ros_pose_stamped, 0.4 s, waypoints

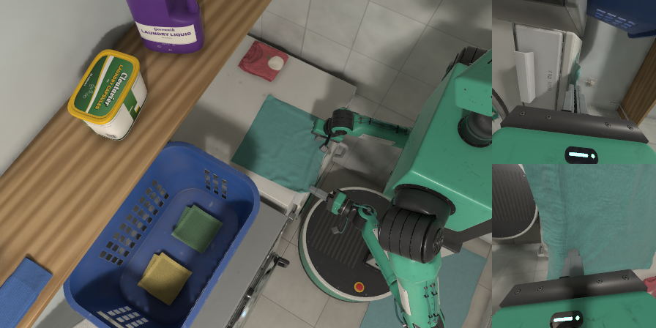R 390 -115 16, 28 -2 -96, 94 23 27, 0. L 317 86 19, 99 -6 -11, 11 -1 99, 2. Base. Camera 293 577 1403, 19 -31 -93, -87 -49 -2
right_pose: {position: {x: 0.3896, y: -0.1154, z: 0.0157}, orientation: {x: 0.616, y: 0.774, z: 0.082, w: 0.117}}
right_gripper: {position: 0.0000}
left_pose: {position: {x: 0.3166, y: 0.0859, z: 0.0191}, orientation: {x: 0.544, y: 0.510, z: 0.459, w: 0.483}}
left_gripper: {position: 0.0022}
base: {forward: 0.0000, left: 0.0000, turn_left: 0.000}

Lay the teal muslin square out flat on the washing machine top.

right_pose: {position: {x: 0.3894, y: -0.1157, z: 0.0133}, orientation: {x: 0.616, y: 0.775, z: 0.080, w: 0.117}}
left_pose: {position: {x: 0.3044, y: 0.0965, z: 0.0410}, orientation: {x: 0.587, y: 0.488, z: 0.419, w: 0.491}}
left_gripper: {position: 0.0014}
base: {forward: 0.0000, left: -0.0001, turn_left: 0.000}
